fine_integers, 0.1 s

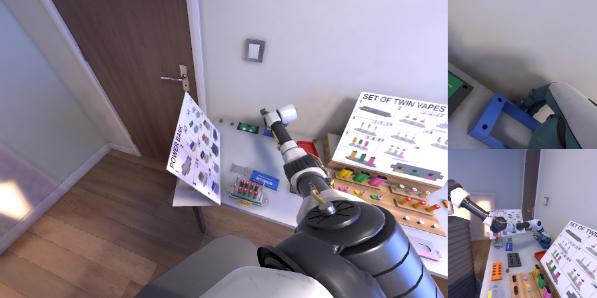R 495 -665 25, 1 -1 -100, 63 -77 1, 53, tips 15 9 124, 23 78 126, 6 78 126, -10 40 62, -21 40 56. Base. Head -32 47. Camera 75 -47 646, 55 -36 -75, -53 -85 2
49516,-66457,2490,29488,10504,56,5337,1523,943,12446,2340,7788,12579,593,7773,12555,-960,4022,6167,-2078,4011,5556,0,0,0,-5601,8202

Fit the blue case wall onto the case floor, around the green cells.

49619,-66331,2476,29567,10594,17,3828,1520,2450,12344,2285,7202,12540,621,7166,12433,-960,4011,5924,-2078,3982,5405,-2,-1,-1,-5588,8207
